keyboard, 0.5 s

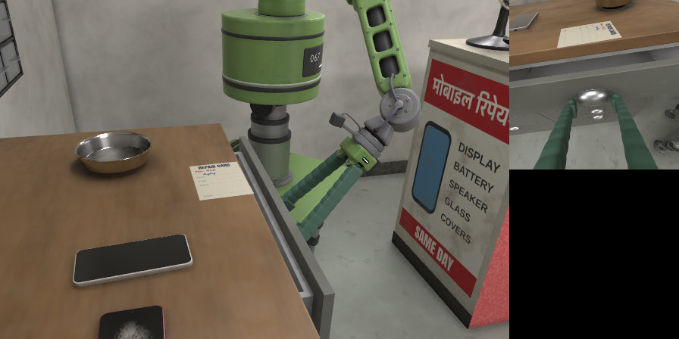R 80 502 755, -67 73 -15, -22 0 97, 93. Camera 1290, 1 45 89, 100 -1 0

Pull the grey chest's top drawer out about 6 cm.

> d5 f1 w2 z25
